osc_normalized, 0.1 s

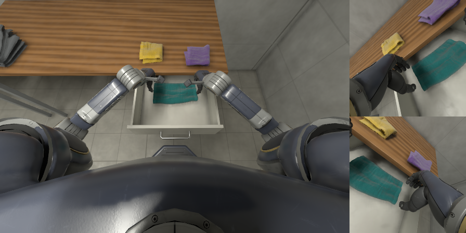R 483 -123 815, 8 6 -100, 100 6 8, 59, tips 15 10 124, 21 84 125, 4 84 125, -13 84 122, -27 86 109. L 489 120 819, 3 -6 -100, -100 9 -3, 51, tips 15 -13 125, 21 -79 126, 4 -80 126, -13 -80 122, -27 -82 109. Base. Head 0 69. Camera 89 0 1378, 36 0 -93, 0 -100 0

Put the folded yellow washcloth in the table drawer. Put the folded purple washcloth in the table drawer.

[0.008, -0.021, 0.074, -0.013, -0.013, -0.005, -0.23, 0.000, 0.000, 0.000, 0.000, 0.000, 0.000, 0.000, 0.000, 0.000, 0.000, 0.000, 0.000, 0.000, 0.000, 0.000, 0.038, 0.021, 0.080, 0.005, 0.019, -0.005, 0.28, 0.000, 0.000, 0.000, 0.000, -0.009, 0.002, 0.000, 0.000, 0.000, 0.000, 0.000, 0.000, 0.000, 0.000, 0.000, 0.000, 0.000, 0.000, 0.000, 0.000]
